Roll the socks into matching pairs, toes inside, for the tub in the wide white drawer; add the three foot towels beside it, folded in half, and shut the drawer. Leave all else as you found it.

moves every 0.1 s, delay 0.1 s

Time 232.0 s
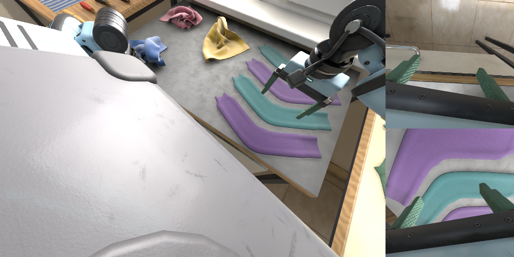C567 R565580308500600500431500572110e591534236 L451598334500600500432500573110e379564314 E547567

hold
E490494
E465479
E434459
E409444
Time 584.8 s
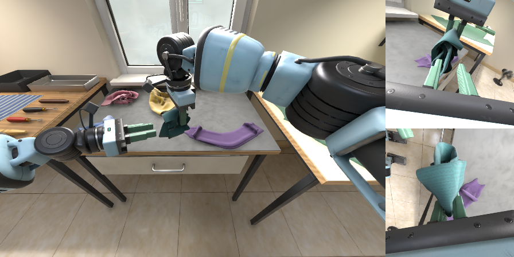C543 R489570337500600500456500590011e553522294 L467565325588517544546491412031e362548250 E500543

hold
hold
L500501499503501502500
L500502498507502504500
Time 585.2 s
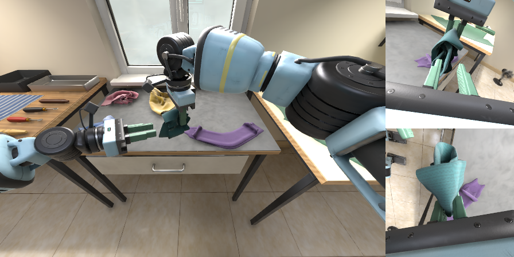C543 R489570337500600500456500590011e553522294 L467565325588517544546491412031e362548251 E500543

L499503498508502505500
L499504498508502505500
L499504497511503507500
L499505497514503508500
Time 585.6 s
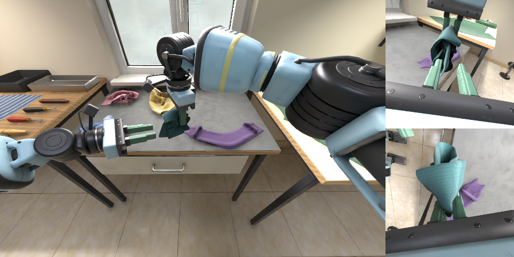C543 R489570337500600500456500590011e553522294 L467567324588519543543507410031e362548250 E500543

L499505497516504509500
L499504497516504510500
L499503497516504509500
L500504497515504509500
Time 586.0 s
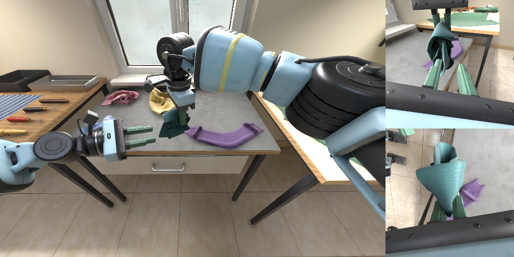C543 R489570337500600500456500590011e553522294 L467568323588521543536531412031e361549249 E500543

L500504497515504510500
L500503498516504510500
L500503498516505509500
L501503498515505509500
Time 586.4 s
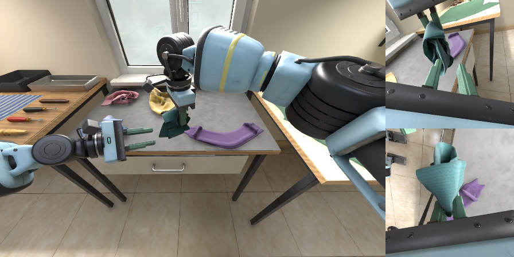C543 R489570337500600500456500590011e553522294 L467570322587524543523559422031e361550248 E500543

L500503498515504509500
L500502498515504509500
L500501499515504510500
L500501499516505510500
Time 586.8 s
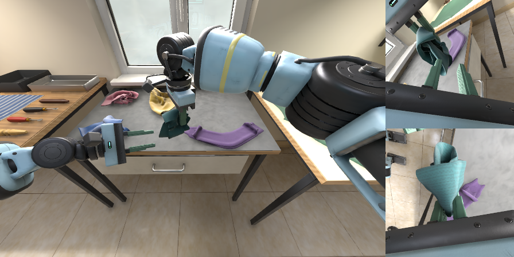C543 R489570337500600500456500590011e553522294 L467571321586526543508577437031e361549248 E500543

L500501499516505509500
L500502498515504509500
L500501498515504509500
L500501499515505510500
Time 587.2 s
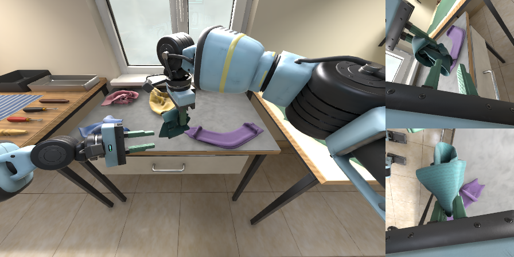C543 R489570337500600500456500590011e553522294 L467572321585528544494589455031e361549248 E500543

L500502499515505510500
L500501499516504509500
L499501499515504509500
L499501499515504510500
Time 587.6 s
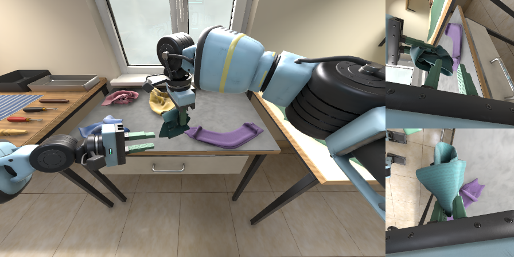C543 R489570337500600500456500590011e553522294 L467572320584530545478595478031e361549248 E500543

L499501499515504510500
L499501499515505509500
L498501499515505509500
L498501499516504510500
